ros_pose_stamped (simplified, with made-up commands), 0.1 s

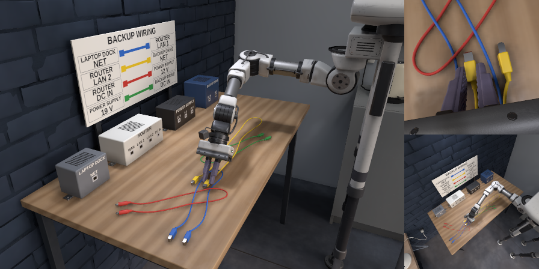R 553 500 16, -2 58 -82, 100 3 -1, 14. Base. Camera 158 1284 597, 42 -80 -43, -89 -46 -1
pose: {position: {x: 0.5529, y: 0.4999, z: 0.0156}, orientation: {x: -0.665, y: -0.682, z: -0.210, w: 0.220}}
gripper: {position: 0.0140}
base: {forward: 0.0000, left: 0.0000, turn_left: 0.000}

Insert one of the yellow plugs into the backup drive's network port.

pose: {position: {x: 0.5536, y: 0.4949, z: 0.0326}, orientation: {x: -0.671, y: -0.676, z: -0.212, w: 0.218}}
gripper: {position: 0.0078}
